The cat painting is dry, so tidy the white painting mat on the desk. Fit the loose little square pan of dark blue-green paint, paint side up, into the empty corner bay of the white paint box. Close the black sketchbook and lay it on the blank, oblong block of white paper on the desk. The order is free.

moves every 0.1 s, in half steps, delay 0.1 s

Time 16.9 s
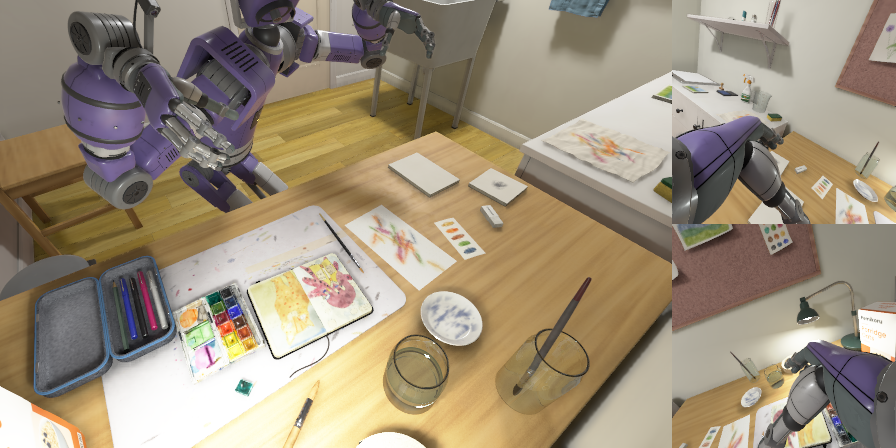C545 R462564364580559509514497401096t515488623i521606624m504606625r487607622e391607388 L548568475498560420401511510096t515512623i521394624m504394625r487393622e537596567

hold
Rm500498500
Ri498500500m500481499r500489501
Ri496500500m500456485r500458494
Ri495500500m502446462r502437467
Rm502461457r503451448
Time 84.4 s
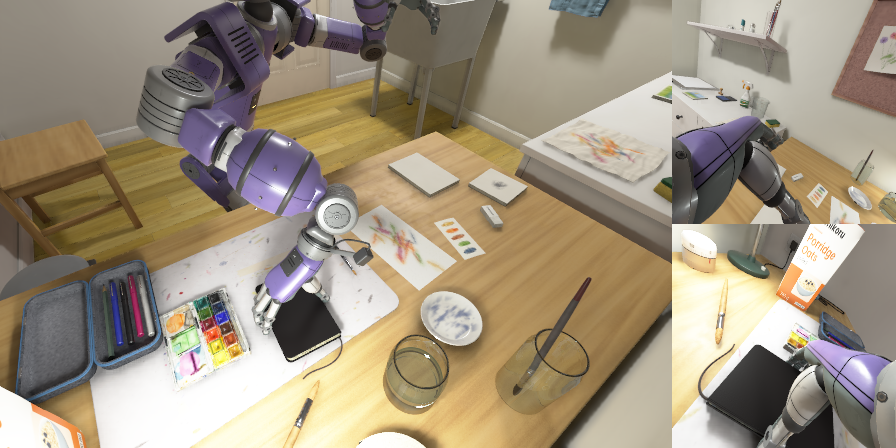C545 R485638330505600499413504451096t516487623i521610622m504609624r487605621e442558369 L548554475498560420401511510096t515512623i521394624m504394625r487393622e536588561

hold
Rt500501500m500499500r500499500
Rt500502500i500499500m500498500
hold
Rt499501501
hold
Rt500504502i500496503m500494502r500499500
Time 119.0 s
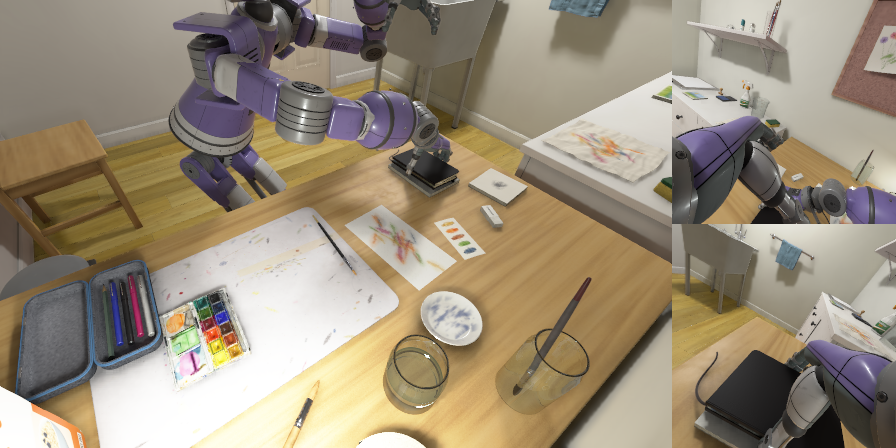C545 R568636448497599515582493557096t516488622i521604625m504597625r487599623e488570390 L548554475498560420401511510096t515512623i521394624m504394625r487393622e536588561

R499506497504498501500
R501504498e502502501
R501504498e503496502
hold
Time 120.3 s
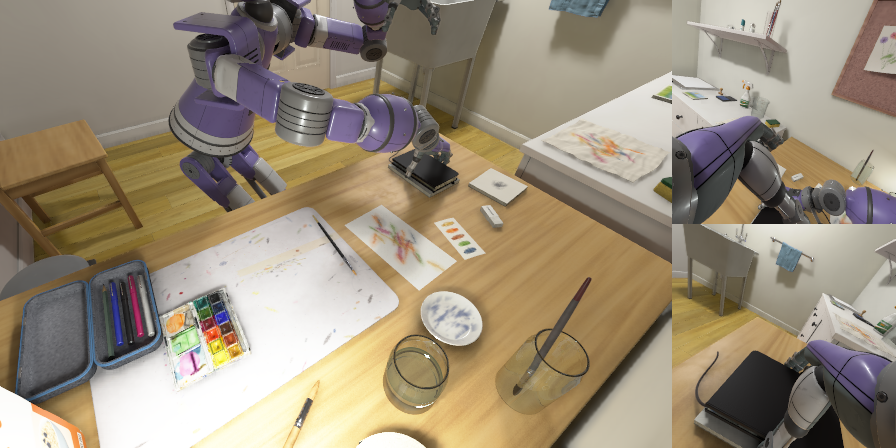C545 R568637447497598518581492558096t516484621i521606624m504600625r487602622e488570390 L548554475498560420401511510096t515512623i521394624m504394625r487393622e536588561

Rt497491495i500509495m500515495
Rt499495497r500509496
Rt500499500
Rt503503502
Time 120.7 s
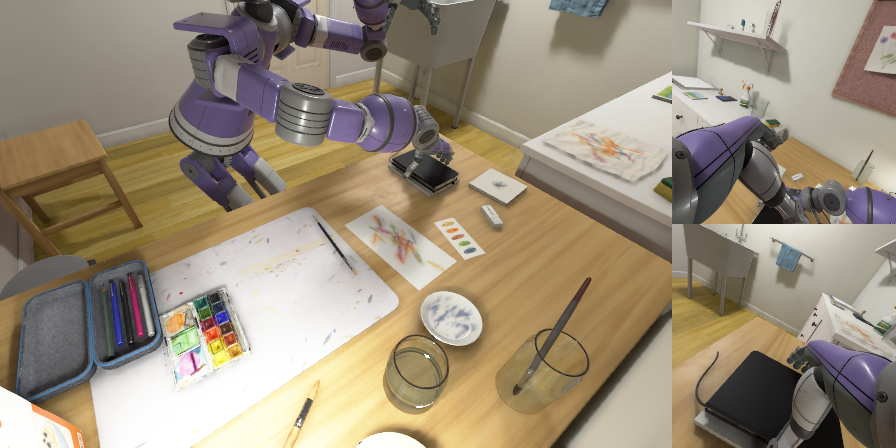C545 R568637447497598518581492558096t514475616i521615619m504615620r487614618e488570390 L548554475498560420401511510096t515512623i521394624m504394625r487393622e536588561

Rt499504502
Rt501502501
Rt500501500i500499500
hold
R500494500
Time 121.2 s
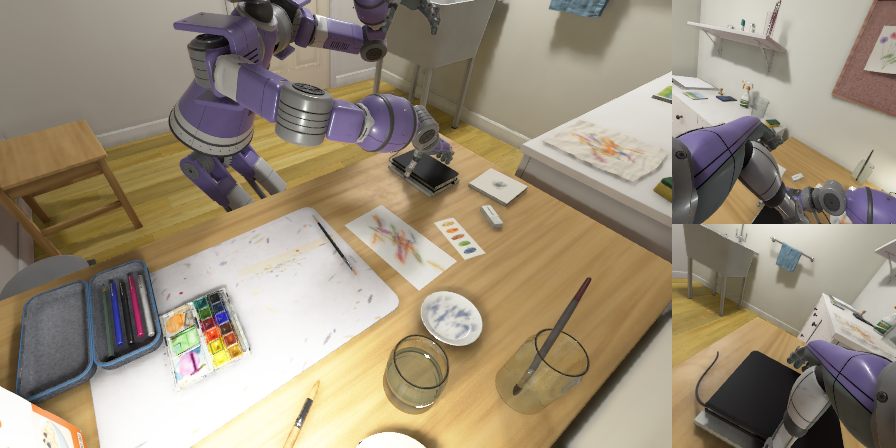C545 R568637447497598518581492558096t516479618i521614619m504615620r487615617e488570390 L548554475498560420401511510096t515512623i521394624m504394625r487393622e536588561

R500480500
R498468499
R497462501
R491462499
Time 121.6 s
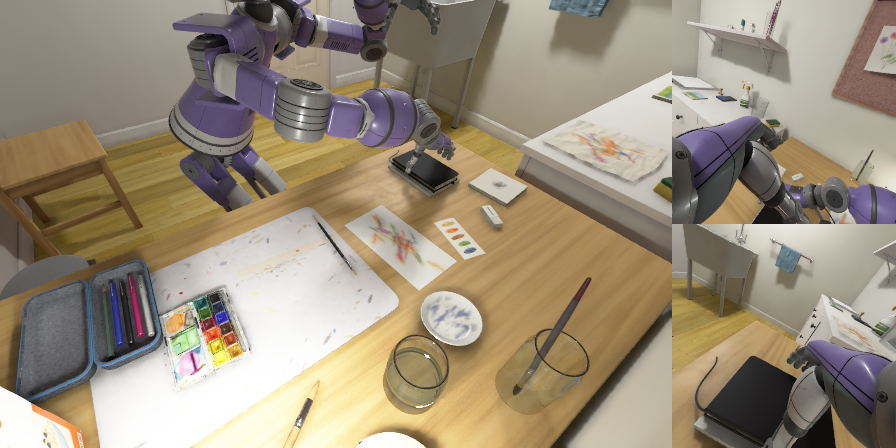C545 R568631447497598518581492558096t516480618i521614619m504615620r487615617e488567389 L548554475498560420401511510096t515512623i521394624m504394625r487393622e536588561

R483460496
R469458489
R454458486
R442458483
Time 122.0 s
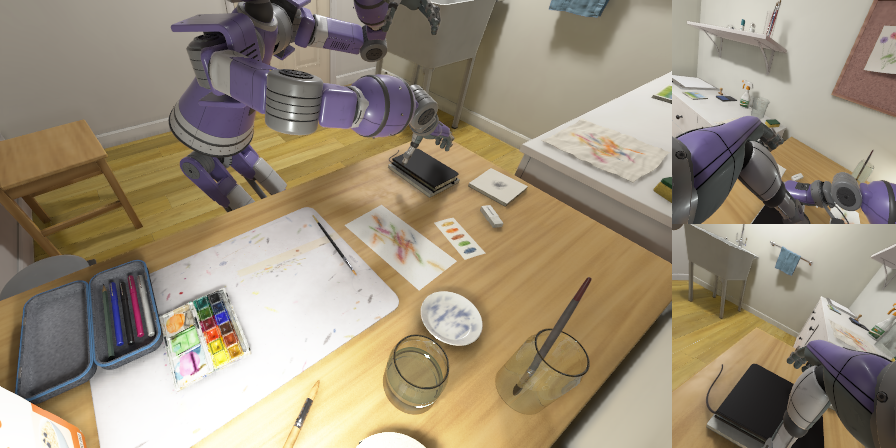C545 R563624446497598518581492558096t516480618i521614619m504615620r487615617e485563387 L548554475498560420401511510096t515512623i521394624m504394625r487393622e536588561

R436456481
R433456481
R433456481
R447466486
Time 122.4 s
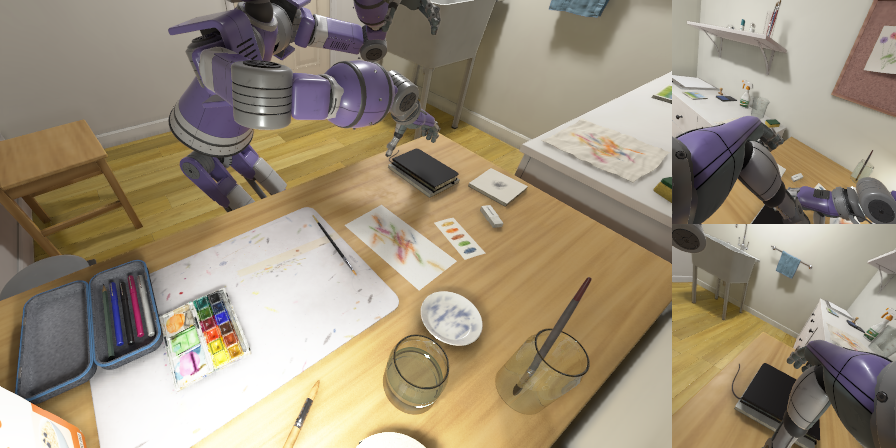C545 R550615442497598518581492558096t516480618i521614619m504615620r487615617e473557379 L548554475498560420401511510096t515512623i521394624m504394625r487393622e536588561

R474484492
R492496497
hold
hold
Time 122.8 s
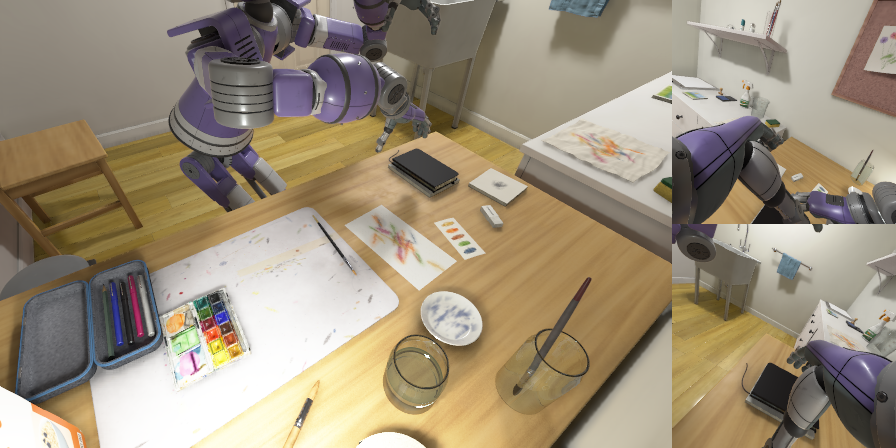C545 R545612441497598518581492558096t516480618i521614619m504615620r487615617e467555376 L548554475498560420401511510096t515512623i521394624m504394625r487393622e536588561

hold
hold
hold
hold
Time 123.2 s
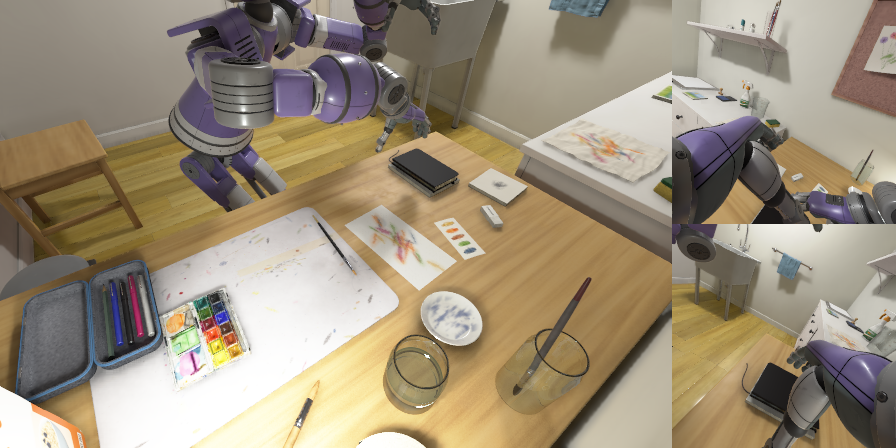C545 R545612441497598518581492558096t516480618i521614619m504615620r487615617e467555376 L548554475498560420401511510096t515512623i521394624m504394625r487393622e536588561

hold
hold
hold
hold
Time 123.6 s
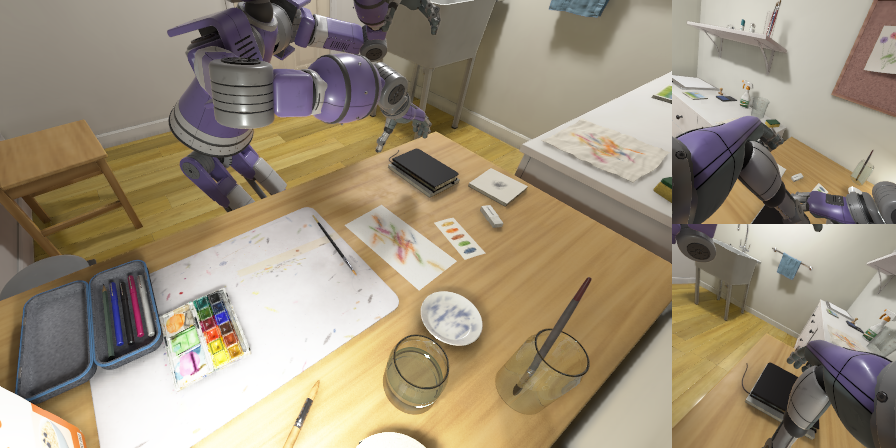C545 R545612441497598518581492558096t516480618i521614619m504615620r487615617e467555376 L548554475498560420401511510096t515512623i521394624m504394625r487393622e536588561

done
